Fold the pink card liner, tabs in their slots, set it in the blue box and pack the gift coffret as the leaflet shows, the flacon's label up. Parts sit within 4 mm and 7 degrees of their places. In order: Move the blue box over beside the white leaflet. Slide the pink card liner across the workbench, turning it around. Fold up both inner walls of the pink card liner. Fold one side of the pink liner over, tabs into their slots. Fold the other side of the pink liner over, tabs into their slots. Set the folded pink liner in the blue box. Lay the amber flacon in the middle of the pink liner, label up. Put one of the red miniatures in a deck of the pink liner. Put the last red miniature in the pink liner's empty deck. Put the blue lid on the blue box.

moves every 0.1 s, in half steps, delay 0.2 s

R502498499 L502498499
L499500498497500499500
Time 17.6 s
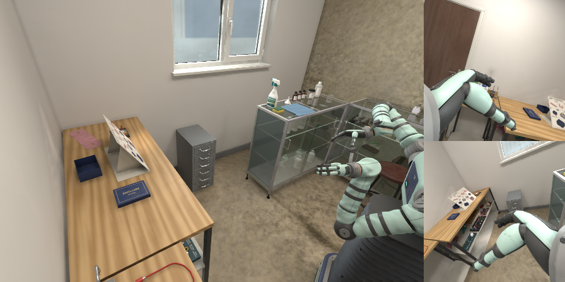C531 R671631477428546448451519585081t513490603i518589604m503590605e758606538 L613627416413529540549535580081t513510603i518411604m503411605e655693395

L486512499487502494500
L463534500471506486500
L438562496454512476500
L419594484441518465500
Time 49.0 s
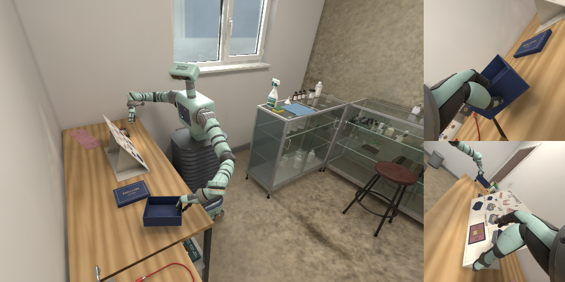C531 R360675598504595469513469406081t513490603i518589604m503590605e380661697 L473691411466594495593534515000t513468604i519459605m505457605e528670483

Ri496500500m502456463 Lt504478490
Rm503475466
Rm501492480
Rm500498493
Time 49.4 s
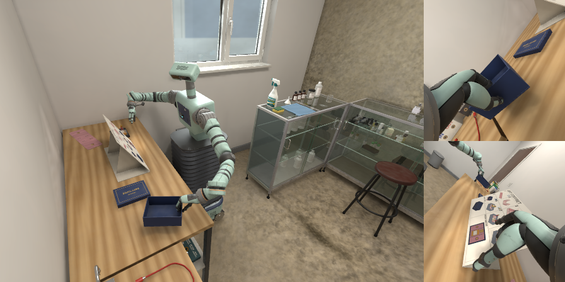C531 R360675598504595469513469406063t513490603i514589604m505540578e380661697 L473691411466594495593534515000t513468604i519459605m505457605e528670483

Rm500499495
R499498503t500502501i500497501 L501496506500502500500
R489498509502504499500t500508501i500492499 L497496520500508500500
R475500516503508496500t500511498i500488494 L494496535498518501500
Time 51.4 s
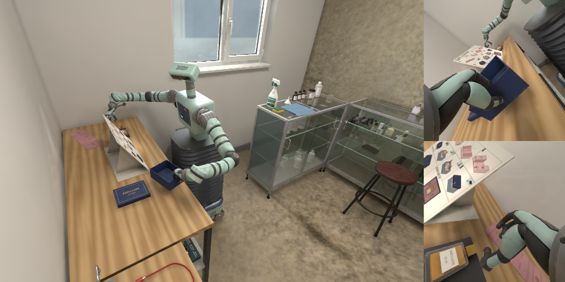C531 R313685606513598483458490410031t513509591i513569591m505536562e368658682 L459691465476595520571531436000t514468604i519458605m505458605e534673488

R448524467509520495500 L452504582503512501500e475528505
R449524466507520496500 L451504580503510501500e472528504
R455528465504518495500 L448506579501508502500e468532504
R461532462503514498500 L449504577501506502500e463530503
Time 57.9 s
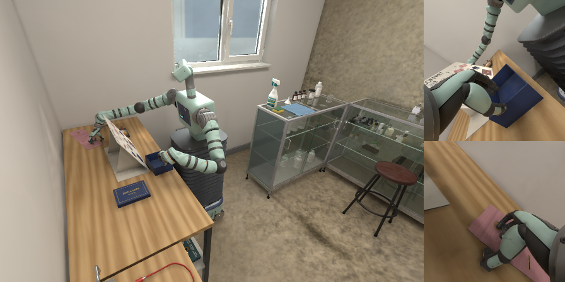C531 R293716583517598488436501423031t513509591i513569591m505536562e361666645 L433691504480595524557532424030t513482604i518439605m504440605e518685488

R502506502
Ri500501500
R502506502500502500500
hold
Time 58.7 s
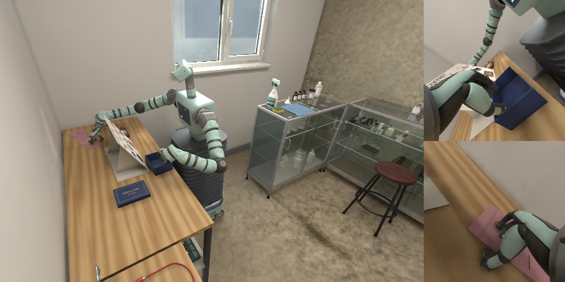C531 R293716583517598488436502424031t513509591i513570591m505536562e361666645 L433690504480595525557532425030t513482604i518439605m504440605e518684487

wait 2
Rt500504499i500495500
hold
Rt501505499
Rt500503500i500500501
Ri500498500m500500499
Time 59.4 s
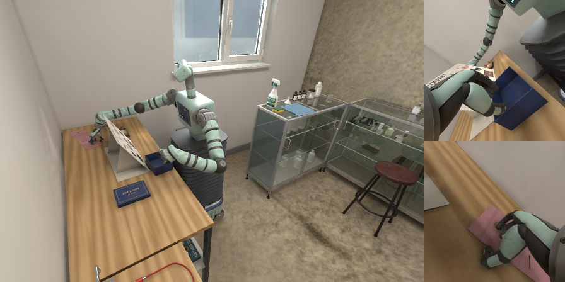C531 R293716583517598488435502424026t513513590i513566591m505536562e361667645 L433690504480595525557532425030t513482604i518439605m504440605e518684487

Rt500503500i500497500m500500497
hold
Rt500504500i500497500m500500497
Rm500500497
hold
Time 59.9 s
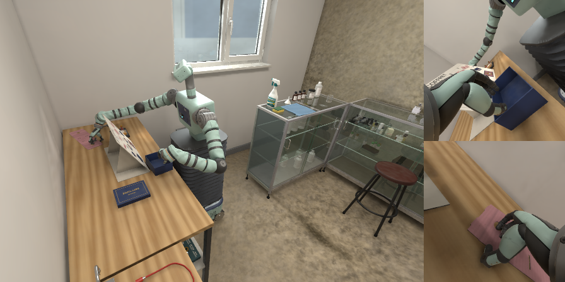C531 R293716583517598488435501424024t514514590i513565591m505537559e361667645 L433690504480595525557532425030t513482604i518439605m504440605e518684487

Rm500500497
R500502502500502500500
R500498500497506495500
R498498498493512493500m500501498
R495498495489518490500
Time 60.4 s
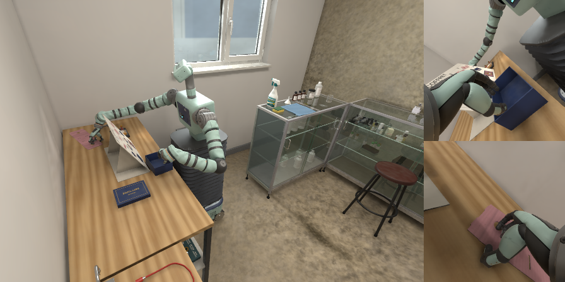C531 R293716583517598487435501424024t514514590i513565591m505537556e361667645 L433690504480595525557532425030t513482604i518439605m504440605e518684487

R495498495488520488500
R495498493487522490500
R495498493487524490500
R493498495489524490500t500504499i500496499
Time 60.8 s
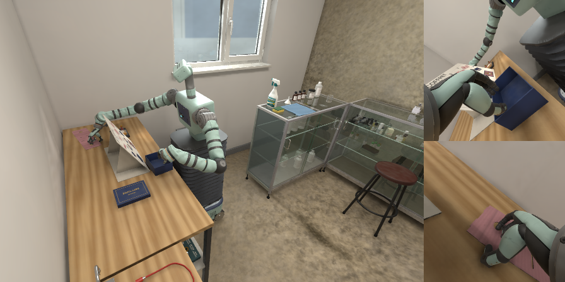C531 R292716581522595477425501434025t513514591i513564591m505538554e361667645 L433690504480595525557532425030t513482604i518439605m504440605e518684487

R490498497491526495500
R490498497492526497500
R488498496496528499500
R486498498498528500500
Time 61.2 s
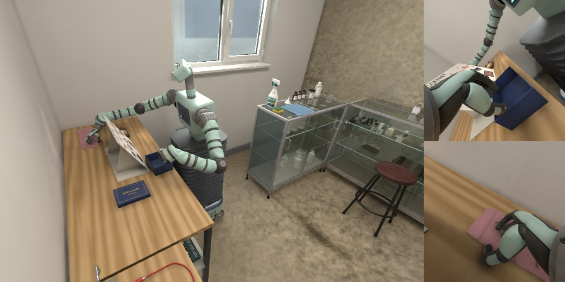C531 R289716579522591465414501449025t513514591i513564591m505538554e361668646 L433690504480595525557532425030t513482604i518439605m504440605e518684487

R484496500500528500500
R484496500500528500500
R484496502500528500500
R481496503500528500500
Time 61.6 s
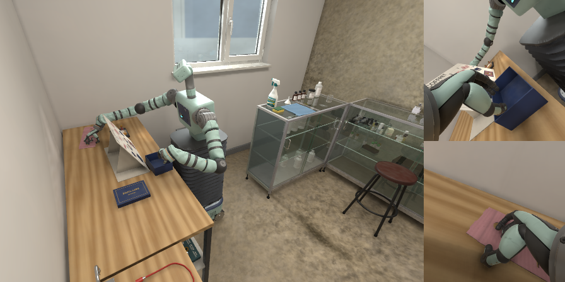C531 R285716578514591460405502469025t513514591i513564591m505538554e361668646 L433690504480595525557532425030t513482604i518439605m504440605e518684487

R481498505500528502500
R483498507500528502500
R485496508500524500500
R489496506500520500500
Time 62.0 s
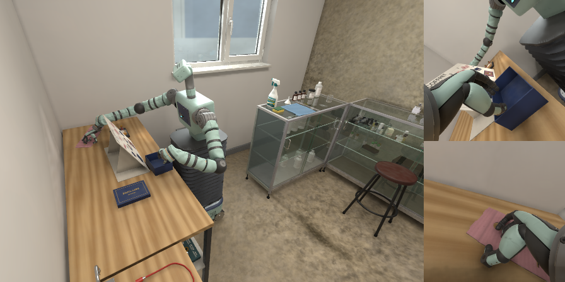C531 R281716579505591458400501490025t513514591i513564591m505538554e361667644 L433690504480595525557532425030t513482604i518439605m504440605e518684487

R493498507500514500500
hold
R502496502
hold
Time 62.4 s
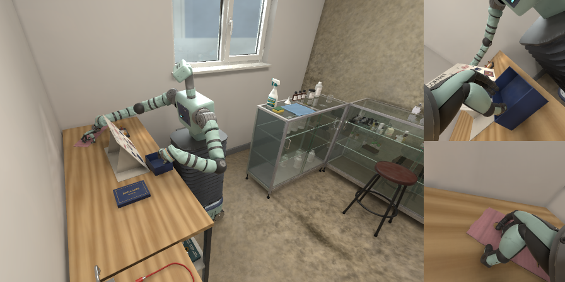C531 R278716580500590457400501503025t513514591i513564591m505538554e361667642 L433690504480595525557532425030t513482604i518439605m504440605e518684487

hold
R497498506500508500500
R492498511500516500500
R487496518500522500500
R482498524500526500500
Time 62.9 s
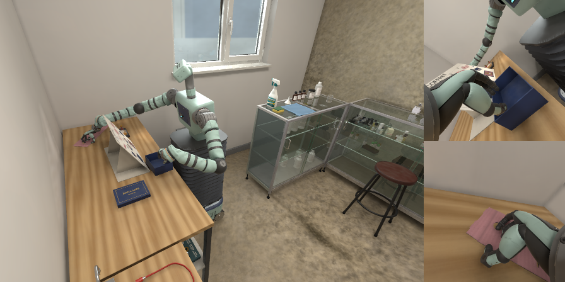C531 R277716581498591458400501507025t513514591i513564591m505538554e361666641 L433690504480595525557532425030t513482604i518439605m504440605e518684487

R481498530500530500500
R484498536500530500500
R483498544500530500500
R483498548500530500500
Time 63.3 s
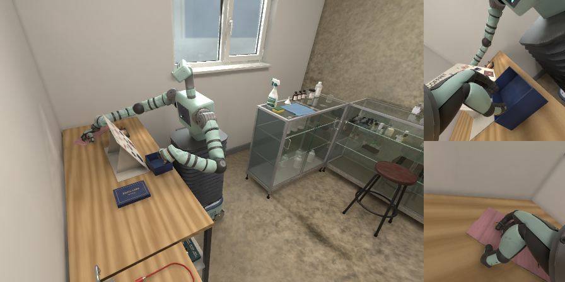C531 R272716586490591459404502528025t513514591i513564591m505538554e361666640 L433690504480595525557532425030t513482604i518439605m504440605e518684487

R484498554500528500500
R485498558500528500500
R488498563500530500500
R492498566502530500500
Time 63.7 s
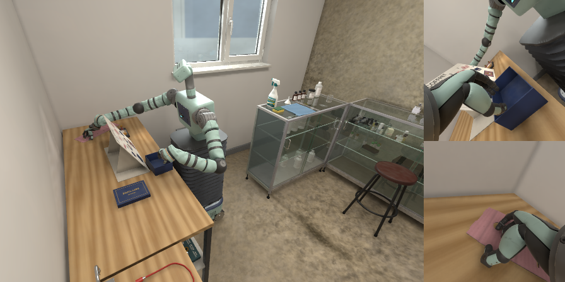C531 R268716597481590462413502548025t513514591i513564591m505538554e360665641 L433690504480595525557532425030t513482604i518439605m504440605e518684487

R496496566500530500500e497494518
R500498567500530500500
R508498566500528500500
R516496565500528500500
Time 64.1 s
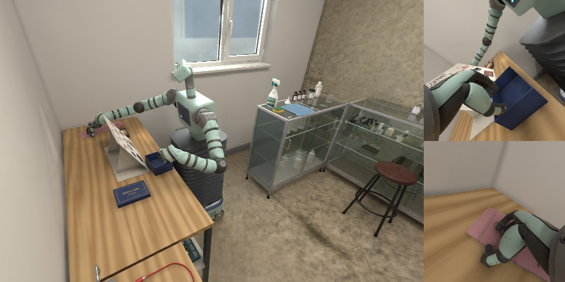C531 R265716612472590468426502567024t513514591i513564591m505538554e360665647 L433690504480595525557532425030t513482604i518439605m504440605e518684487

R527498561502528498500
R538498556503528496500
R547498554505526493500
R549498552506522489500
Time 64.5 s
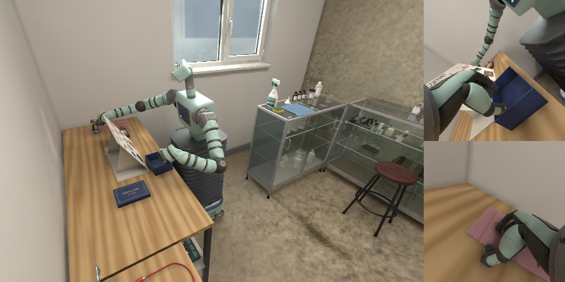C531 R269716626467591475443501582025t513514591i513564591m505538554e362667657 L433690504480595525557532425030t513482604i518439605m504440605e518684487

R551498550506520487500e508500538
R551498550506520485500
R553498551506522485500
R553498549504522484500
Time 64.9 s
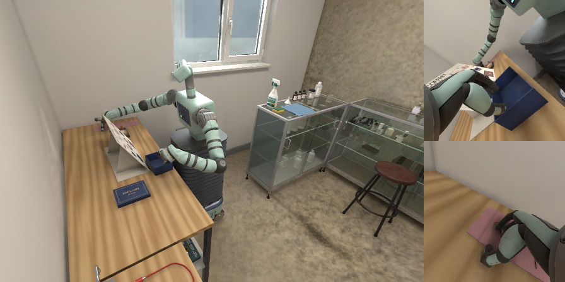C531 R280716638470594485458501591024t513514591i513564591m505538554e365668667 L433690504480595525557532425030t513482604i518439605m504440605e518684487

R554498543505522483500
R557498539505524483500
R554498532502524484500
R547496521502522488500e517536496
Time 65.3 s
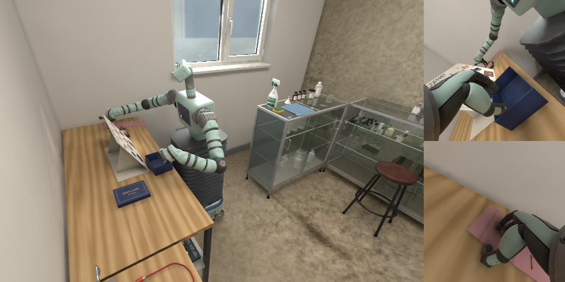C531 R292716648479598493474502597024t513514591i513564591m505538554e368669674 L433690504480595525557532425030t513482604i518439605m504440605e518684487

R540494514501524492500e538602447
R539498520501528496500e550624412
R542506529501532496500e544592410
R537504524501530496500e530556420
